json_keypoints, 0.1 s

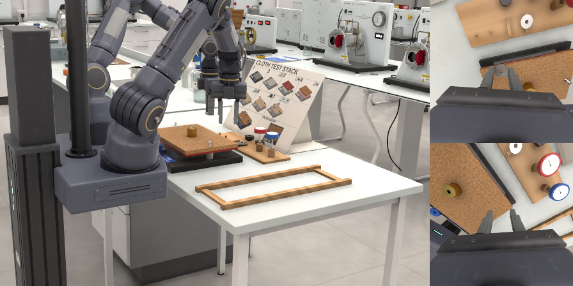R 457 10 137, 0 0 -100, 85 -53 0, 37. L 488 186 127, 0 0 -100, -30 -95 0, 30. Base. Camera -478 -1538 593, 48 83 -28, 87 -49 2
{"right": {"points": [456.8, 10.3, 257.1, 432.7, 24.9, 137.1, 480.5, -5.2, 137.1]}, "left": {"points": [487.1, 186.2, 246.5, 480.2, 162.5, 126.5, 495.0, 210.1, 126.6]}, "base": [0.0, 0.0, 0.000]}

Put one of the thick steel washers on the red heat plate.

{"right": {"points": [477.8, 25.5, 254.4, 457.3, 44.8, 134.4, 499.2, 6.8, 134.4]}, "left": {"points": [441.6, 209.0, 245.7, 438.4, 188.4, 125.7, 445.5, 229.8, 125.7]}}
